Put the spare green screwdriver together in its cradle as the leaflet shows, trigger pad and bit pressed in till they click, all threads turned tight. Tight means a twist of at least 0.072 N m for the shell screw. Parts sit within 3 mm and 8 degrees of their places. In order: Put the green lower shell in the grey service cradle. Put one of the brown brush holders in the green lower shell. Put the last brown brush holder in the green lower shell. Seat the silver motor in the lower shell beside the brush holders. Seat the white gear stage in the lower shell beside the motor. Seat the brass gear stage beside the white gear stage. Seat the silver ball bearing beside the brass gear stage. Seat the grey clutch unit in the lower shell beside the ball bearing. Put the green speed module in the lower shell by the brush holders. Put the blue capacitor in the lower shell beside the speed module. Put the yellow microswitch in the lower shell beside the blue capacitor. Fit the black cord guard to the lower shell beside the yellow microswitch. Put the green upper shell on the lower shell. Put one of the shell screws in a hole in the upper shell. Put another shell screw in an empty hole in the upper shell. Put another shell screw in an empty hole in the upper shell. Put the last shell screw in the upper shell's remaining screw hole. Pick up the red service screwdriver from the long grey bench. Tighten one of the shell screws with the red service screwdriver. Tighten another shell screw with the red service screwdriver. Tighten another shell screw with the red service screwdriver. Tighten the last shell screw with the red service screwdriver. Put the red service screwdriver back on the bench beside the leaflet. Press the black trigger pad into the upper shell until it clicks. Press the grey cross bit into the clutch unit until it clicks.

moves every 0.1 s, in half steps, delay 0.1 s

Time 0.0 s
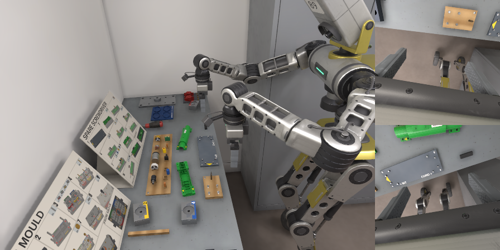C531 R510640524500600500507500600110e572613551 L530631417500600500507500600110e580592367

hold
R500506500 L500506500
R500520500e500518500 L500520500e500518500
R500536500e500536500 L500536500e500536500
R500544500e500544500 L500544500e500544500
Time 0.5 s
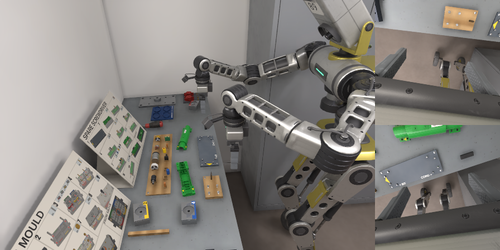C531 R510643524500600500507500600110e572614551 L530635417500600500507500600110e580593367

R500536500e498540499 L500536500e500540500
R500522500e498526499 L500524500e500528500
hold
hold
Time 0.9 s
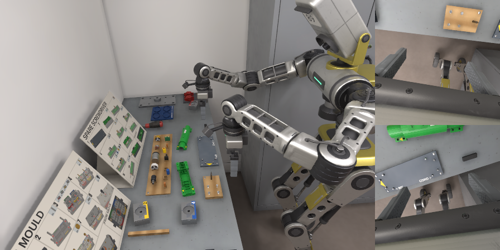C531 R510650524500600500507500600110e572623551 L530641417500600500507500600110e580601367

hold
hold
R508504486500486500500 L496512494
R515506471500470500460e502502505 L493524486
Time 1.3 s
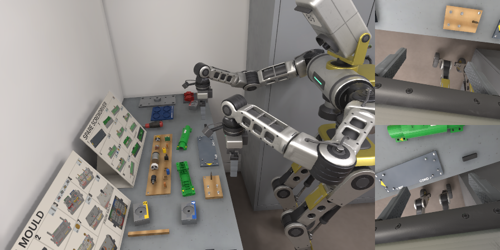C531 R510650524500600500507500600110e572623550 L530641417500600500507500600110e580601367

R522508455500456500460e500492511 L487536479
R528510447500446500467e497482516 L484544476
R532512442500442500500e495476515 L485540478
R532512442500440500500e493470512 L489530484
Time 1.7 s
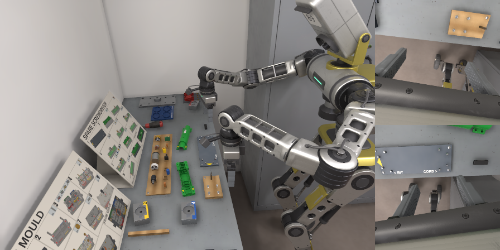C531 R516652513500600500472500596059e572621552 L527650412500600500507500600110e582604366

R530510441498440499500e491468505 L495516491
R530510441498442499500e492478494
R530510441500442500500e494498480 L500500500
R532512442500440500500e494506473
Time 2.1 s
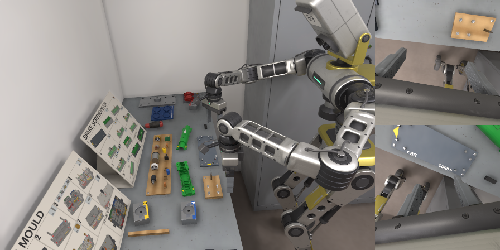C531 R522654501500600500433500575059e570615553 L526652411500600500507500600110e582605366

R532512442501440498500
R530512441500440500500
R530510441500440500500
R530510441500440500500
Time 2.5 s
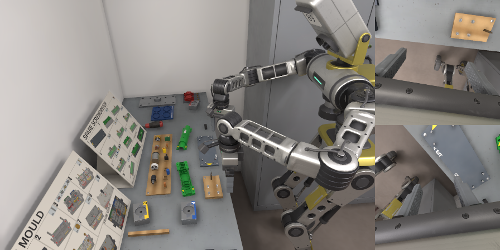C531 R529657488500600500407499538059e569616547 L526652411500600500507500600110e582605366

R530510441498440499500
R529512443498444499500
R525510452500452500500
R520506465500464500500
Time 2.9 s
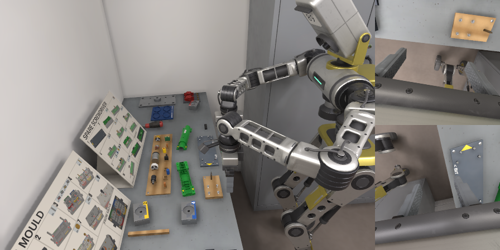C531 R535659476500600500400500496059e568617540 L526652411500600500507500600110e582605366

R510502482500480500500
hold
hold
R500500500
hold
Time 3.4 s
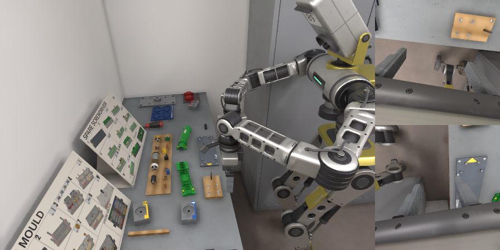C531 R537660472500600500401500483059e567617537 L526652411500600500507500600110e582605366

B500500504
B500500515
B500500531
R499500497 L501500498 B500500546
L502500496 B500500558
